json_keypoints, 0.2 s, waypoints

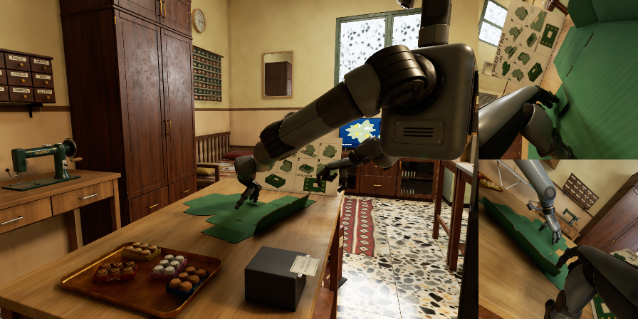R 396 -236 99, 22 6 -97, 94 25 23, 40, tips 17 8 118, 27 85 119, 6 44 75, -13 41 67. L 690 -65 24, 44 0 -90, -6 100 -3, 96, tips 17 13 122, 29 -106 123, 6 -107 124, -18 -107 121. Camera -71 909 400, 62 -77 -15, -78 -63 -1
{"right": {"points": [369.7, -243.6, 215.4, 368.0, -243.3, 91.7, 424.8, -228.5, 105.7], "thumb": [16.7, 7.8, 117.5], "index": [27.2, 85.3, 118.9], "middle": [5.6, 43.9, 74.6], "ring": [-13.1, 40.7, 66.7]}, "left": {"points": [636.7, -65.3, 131.5, 686.4, -7.0, 22.5, 693.6, -122.7, 25.5], "thumb": [17.2, 12.8, 121.9], "index": [29.1, -106.4, 123.3], "middle": [5.6, -106.9, 124.3], "ring": [-18.0, -107.1, 121.0]}}

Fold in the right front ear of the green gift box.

{"right": {"points": [369.9, -243.4, 215.5, 367.1, -243.7, 91.7, 424.7, -228.7, 105.4], "thumb": [16.8, 7.6, 117.5], "index": [27.2, 86.0, 118.9], "middle": [5.6, 44.0, 74.0], "ring": [-13.2, 40.7, 66.2]}, "left": {"points": [634.0, -80.0, 170.9, 685.1, -21.4, 62.6, 691.9, -137.2, 65.3], "thumb": [17.2, 13.1, 122.2], "index": [29.1, -105.7, 123.2], "middle": [5.6, -106.1, 124.8], "ring": [-18.0, -107.0, 121.0]}}
